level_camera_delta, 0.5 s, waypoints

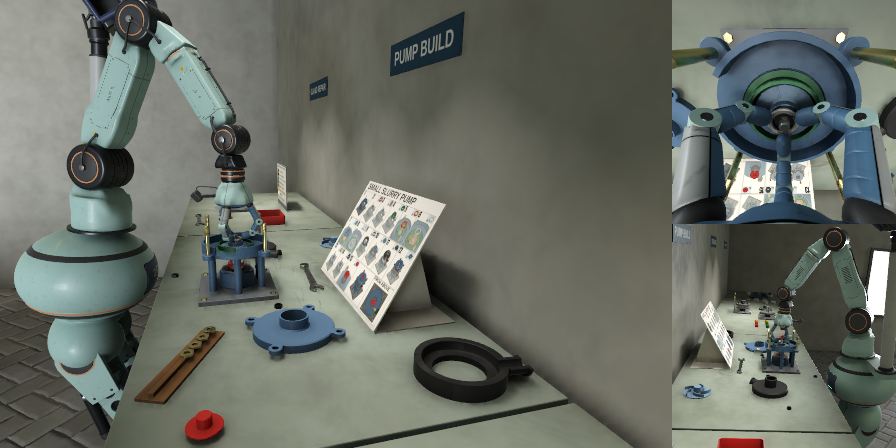R -256 275 1048, 0 100 0, 25 0 97, 29, tips 0 -23 132, 19 11 133, -19 10 132. Base. Camera 1258, 0 22 98, 100 -1 0

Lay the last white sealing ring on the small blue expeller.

R500506500500500500485t500504498i495498497m503497498 B500500500
